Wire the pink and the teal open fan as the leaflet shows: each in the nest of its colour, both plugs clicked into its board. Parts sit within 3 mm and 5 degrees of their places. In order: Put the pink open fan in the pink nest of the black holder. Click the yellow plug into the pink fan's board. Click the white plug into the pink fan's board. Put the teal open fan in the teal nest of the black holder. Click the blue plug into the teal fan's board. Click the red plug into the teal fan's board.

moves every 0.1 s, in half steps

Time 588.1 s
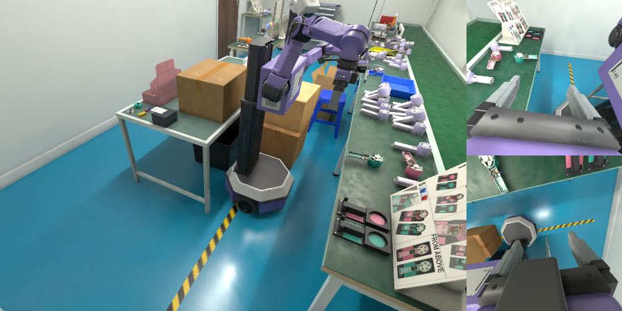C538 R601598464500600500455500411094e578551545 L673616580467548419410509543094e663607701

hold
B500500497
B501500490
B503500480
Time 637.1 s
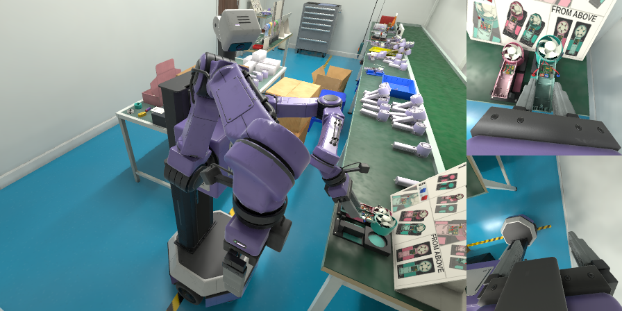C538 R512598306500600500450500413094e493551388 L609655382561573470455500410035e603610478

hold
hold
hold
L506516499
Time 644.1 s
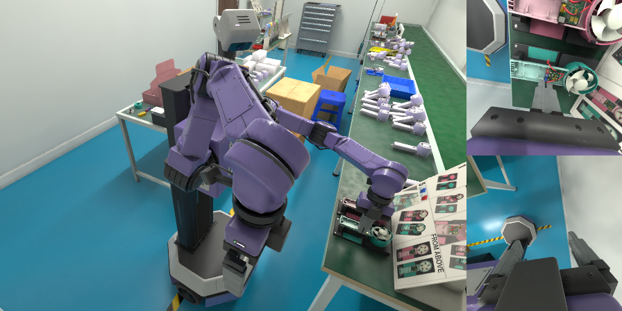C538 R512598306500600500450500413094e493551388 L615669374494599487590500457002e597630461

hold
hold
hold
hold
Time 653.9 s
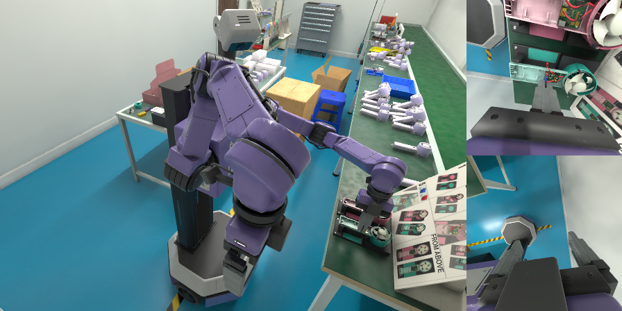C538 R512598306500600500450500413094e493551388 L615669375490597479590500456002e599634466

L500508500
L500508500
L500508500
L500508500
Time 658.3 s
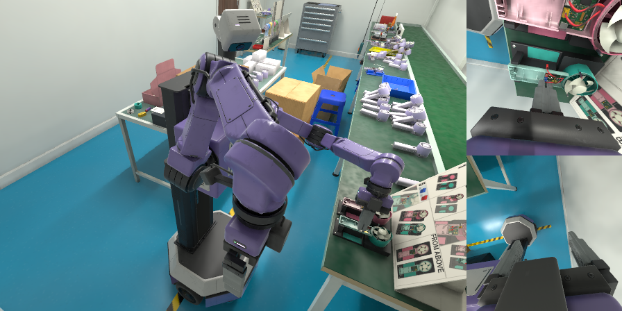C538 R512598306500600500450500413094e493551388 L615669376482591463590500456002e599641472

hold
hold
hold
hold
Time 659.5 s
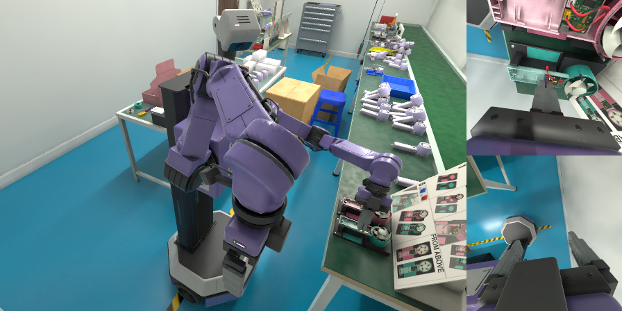C538 R511598306500600500450500413094e493551388 L615669376480589458590500456002e599644474

hold
hold
L500510500
L500512500
L500514500
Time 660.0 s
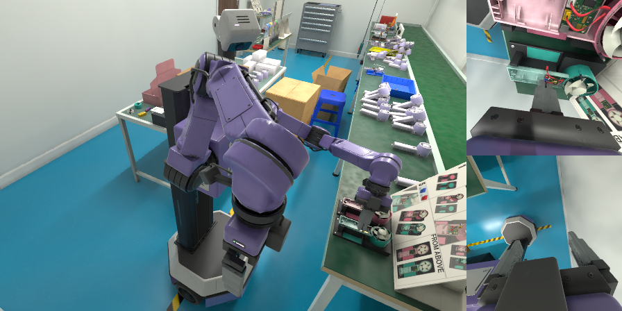C538 R511598307500600500450500413094e493551388 L615669376480589458590499456002e599644474

L500516500
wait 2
L500520500
L500522500
L500526500
L500528500
hold
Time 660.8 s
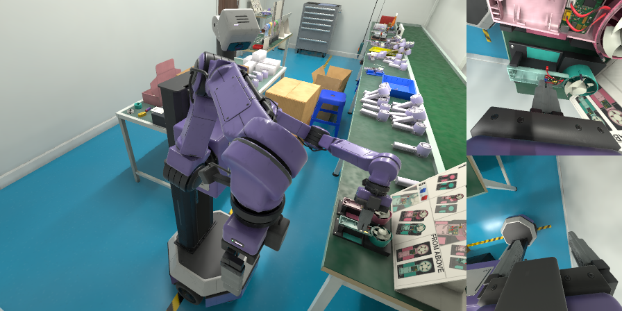C538 R511598307500600500450500413094e493551388 L615669376480588457590499456002e599644475

hold
L500520500
L500514500
L500506500
L500500500
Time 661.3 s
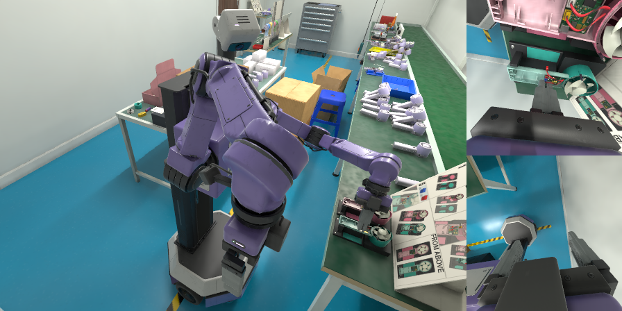C538 R511598306500600500450500413094e493551388 L615669376480589458590499456002e599644475

L500496500
L500492500
L500490500
L500490500
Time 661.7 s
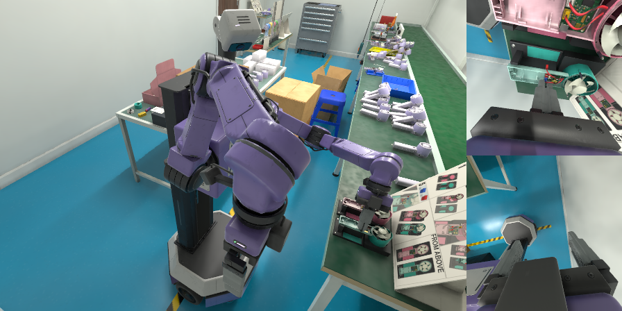C538 R512598306500600500450500413094e493551388 L615668376480589459590500456002e599643474

L500492500
hold
hold
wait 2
L497500490508500496500
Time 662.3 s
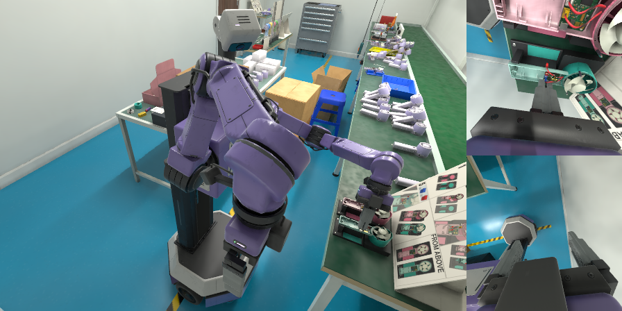C538 R512598306500600500450500413094e493551388 L615667376480589459590500456002e599642474

L495502479516500492500
L493504465525500488500
L493508461529498486500
L494516464526498487500
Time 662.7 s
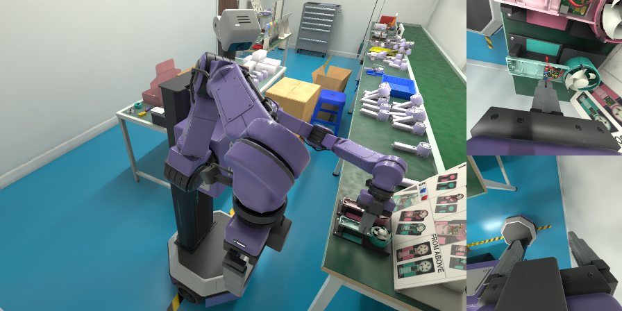C538 R512598306500600500450500413094e493551388 L614668371484594469590501456002e598637466

L497522473521500488500
L499520484513500492500
L500512493506500495514
L500504497501500498509
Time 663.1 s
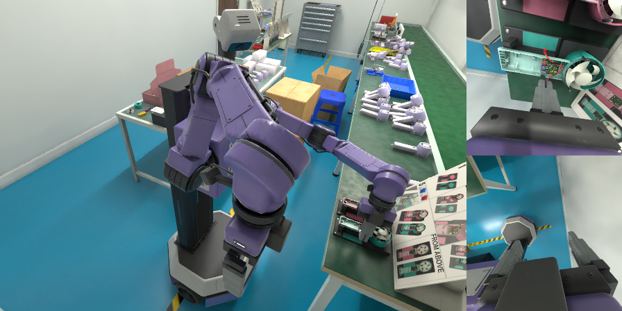C538 R512598306500600500450500413094e493551388 L614671368489597478590500456002e596633459

L498500499500500500500
hold
L499498502503500500500
L498490499508506496500
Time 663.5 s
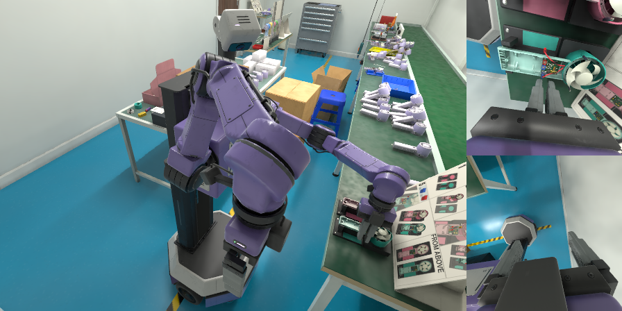C538 R512598306500600500450500413094e493551388 L614671368489597478590500456011e596633459

L496480499513516492500
L493480500514538490500
L494486505511558491500
L493494510509576491500
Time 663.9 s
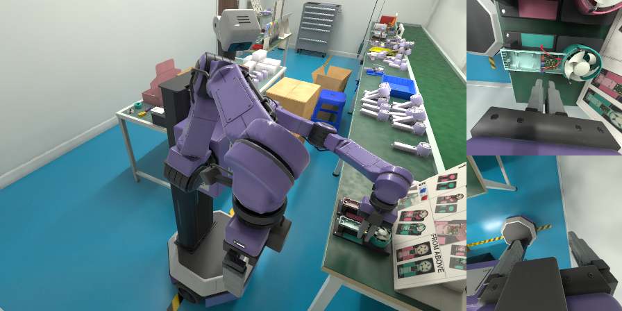C538 R511598306500600500450500413094e493551388 L613668368491599487581500442011e594627455

L495496514507582493500
L496498512506576495500
L498496510505562496500
L498498506502542497500
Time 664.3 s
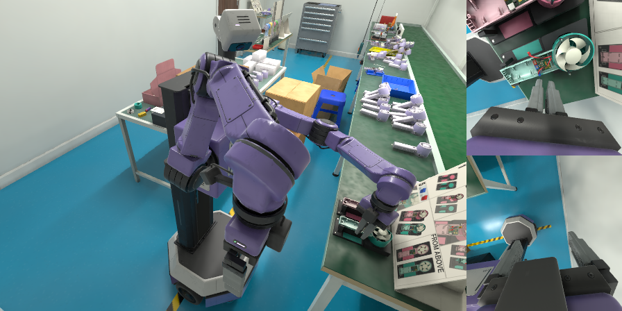C538 R512598306500600500450500413094e493551388 L612668370490599494550500413011e594623453

L499498504501524498500
hold
hold
hold
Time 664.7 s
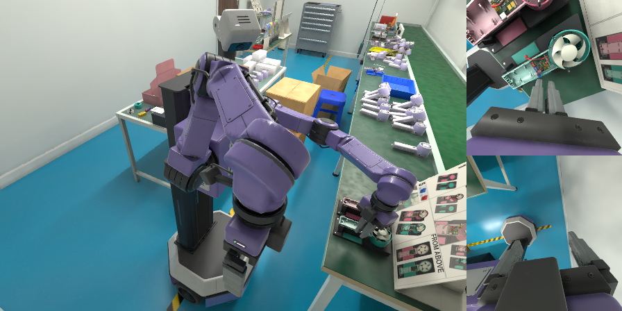C538 R512598306500600500450500413094e493551388 L612668370490599496540500408011e593622452

hold
hold
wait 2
L498500499500486500500
L500500497500472500500e500514500
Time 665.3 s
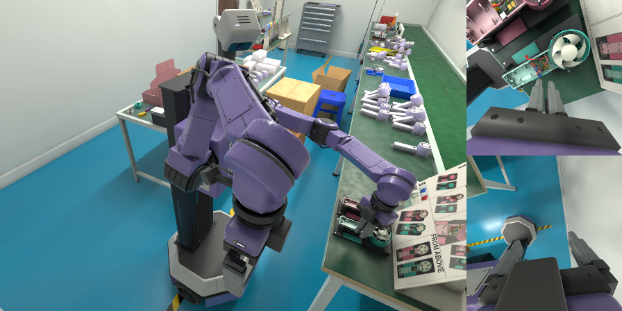C538 R512598306500600500450500413094e493551388 L612668370490599496541500409011e593622452

L502500494500452500500
L505500493500438500500
L506500492500428500500
L505500493500424500500
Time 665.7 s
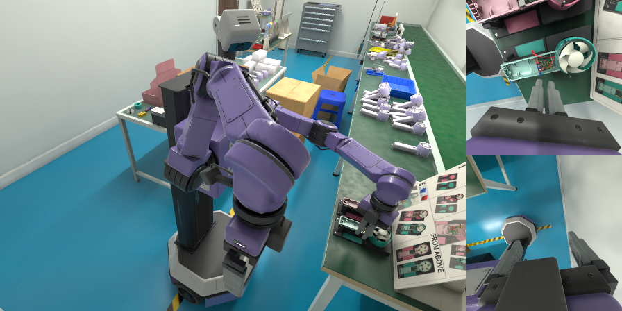C538 R512598306500600500450500413094e493551388 L613668369492599493567500426011e593625453

L506500495500432500500
L505500496500444500500
L504500498500462500500
hold
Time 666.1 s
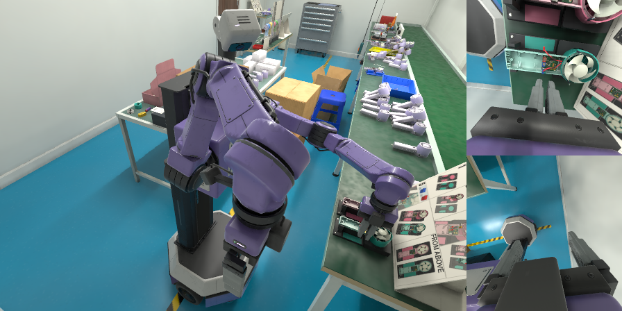C538 R512598306500600500450500413094e493551388 L614668368495599491588500453011e593627453

hold
L500500500500498500500
hold
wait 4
L498502510
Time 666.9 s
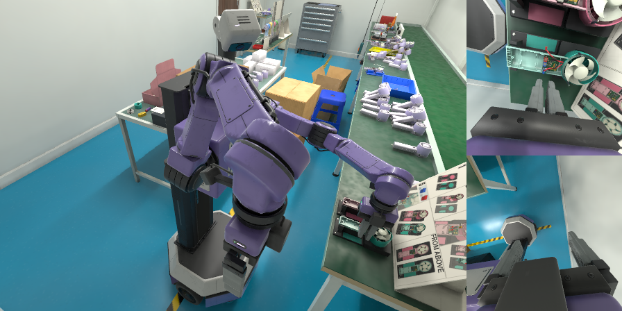C538 R512598306500600500450500413094e493551388 L614668368495599491590500456011e593627453

L496504519
L499506526
L503506524
L506506516
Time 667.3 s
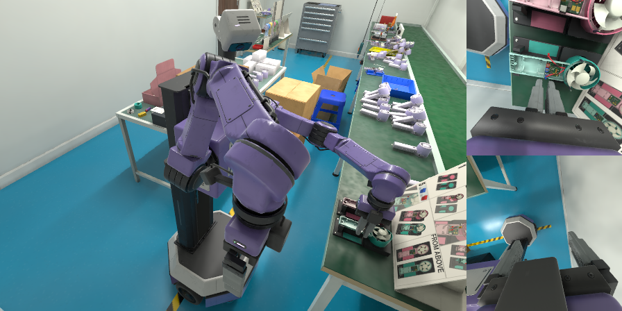C538 R512598306500600500450500413094e493551388 L614669372496599491590500456011e596628457

L503506510
hold
hold
hold
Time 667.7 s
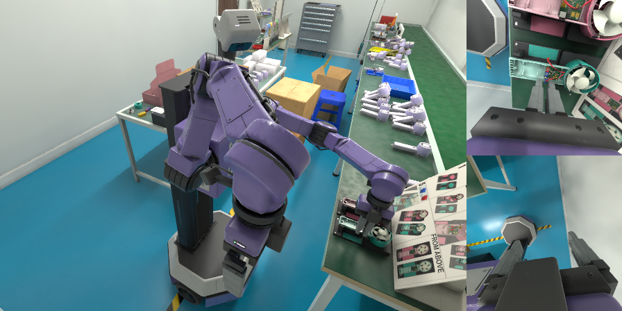C538 R512598306500600500450500413094e493551388 L614669373495599491590500456011e596629458

L500500500500500500489
hold
hold
hold
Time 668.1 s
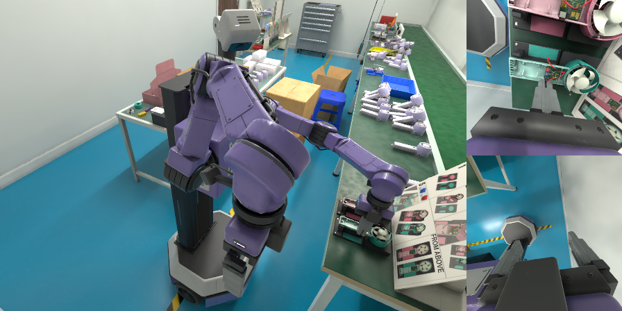C538 R512598306500600500450500413094e493551388 L614669373495599491590500456002e596629458

hold
hold
L502490494
L506480487
L509474480
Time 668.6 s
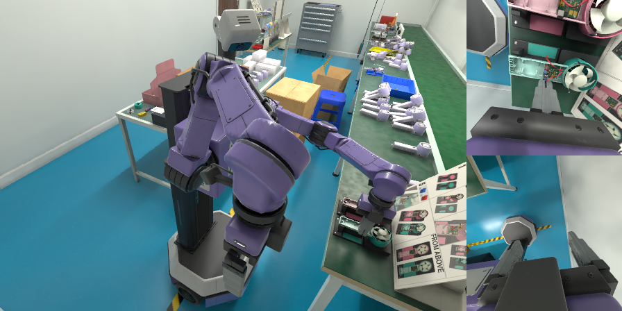C538 R512598306500600500450500413094e493551388 L615668372495599491590500456002e596628457

L511474478
L507482483
hold
L502496497
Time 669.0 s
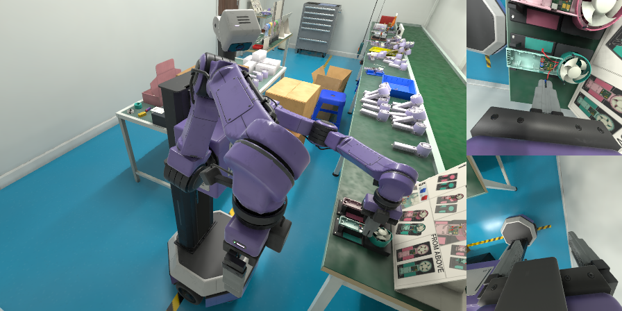C538 R512598306500600500450500413094e493551388 L616665369495599491590500456002e594625453

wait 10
L500500500
hold
hold
hold
hold
hold
hold
hold
L499502502
L495506507
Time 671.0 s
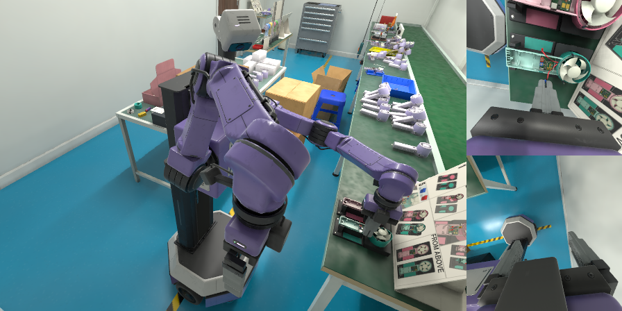C538 R512598306500600500450500413094e493551388 L616665369495599491590500456002e594625453

L492512511
L493512510
L495508507500500500514
L498502503500500500509
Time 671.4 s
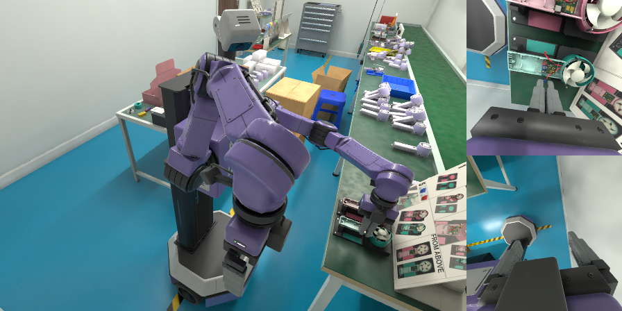C538 R512598306500600500450500413094e493551388 L615667370496599491590500456016e595626455

L499500502
hold
L500500497
L493498485
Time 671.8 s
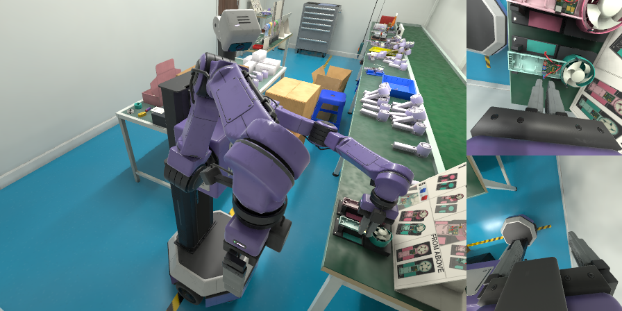C538 R512598306500600500450500413094e493551388 L615667370496599491590500456011e595626455

L488494472
L486492471
L491494479
hold
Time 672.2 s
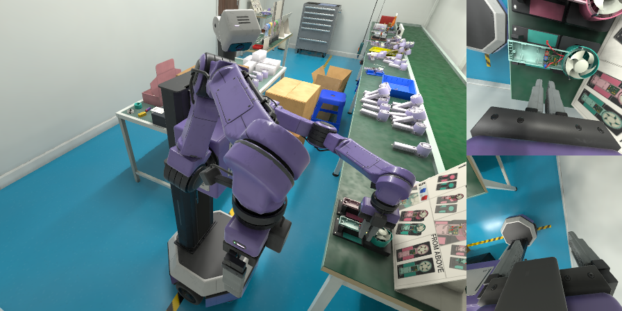C538 R511599306500600500450500413094e493551388 L613666366495599491590500456011e592625451

hold
hold
hold
hold
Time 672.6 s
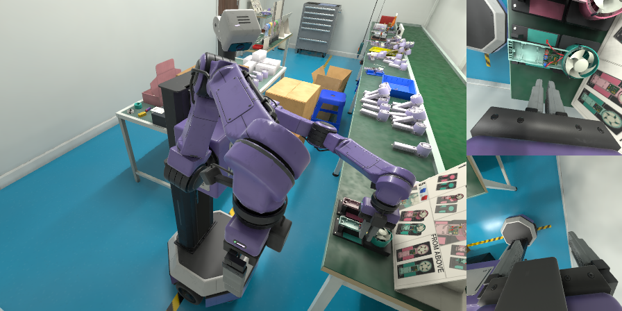C538 R512598306500600500450500413094e493551388 L613666366496599491590500456011e592625451

hold
hold
hold
hold
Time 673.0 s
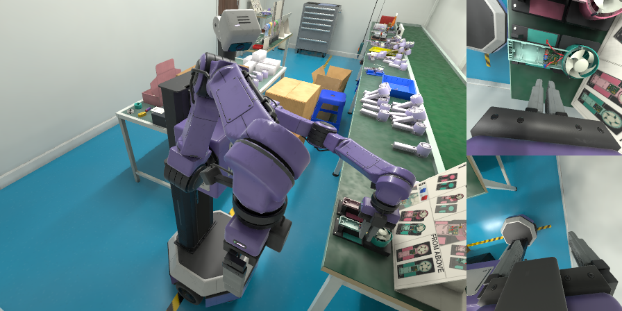C538 R512598306500600500450500413094e493551388 L613666366496599491590500456011e592625451

hold
hold
hold
hold
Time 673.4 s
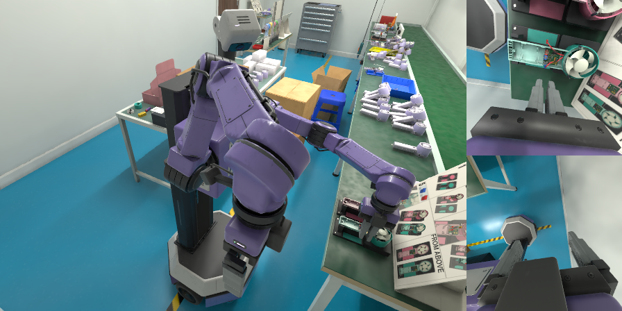C538 R512598306500600500450500413094e493551388 L613666366496599491590500456011e592625451

hold
hold
L502504511504492498500
L505508521507484497500
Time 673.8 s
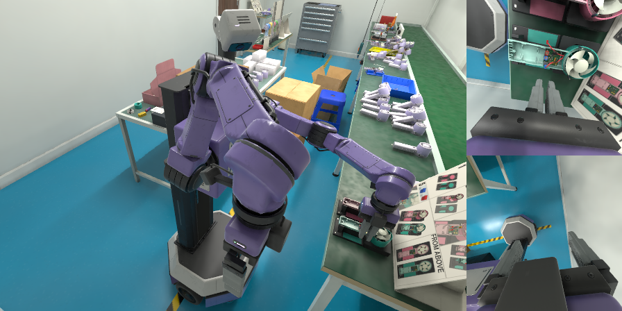C538 R512598306500600500450500413094e493551388 L613666367496600491591500457011e592625451

L508514530510482497500
L509514533507484497500
L509512526
L506508516
